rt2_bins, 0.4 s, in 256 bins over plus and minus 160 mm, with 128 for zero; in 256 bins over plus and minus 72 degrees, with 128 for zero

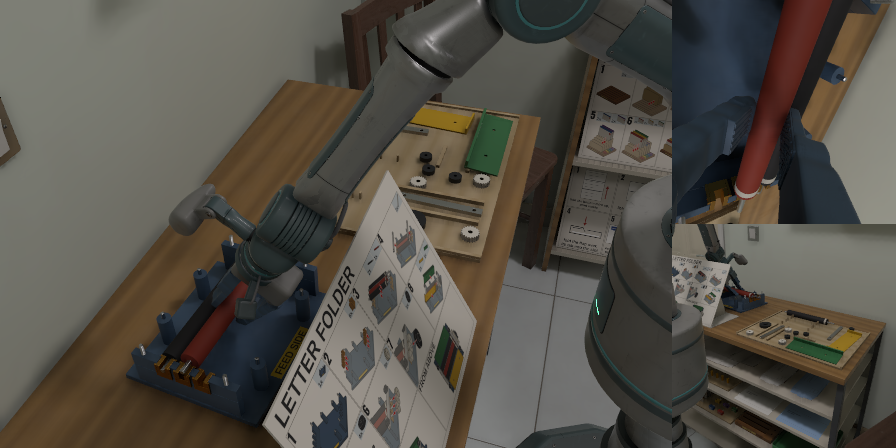R 694 263 85, 57 -9 -82, 82 -1 57, 29. Base. Camera 273 839 816, 29 -70 -65, -93 -36 -3

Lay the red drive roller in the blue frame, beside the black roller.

0 129 129 124 127 129 127 204 128 128 128
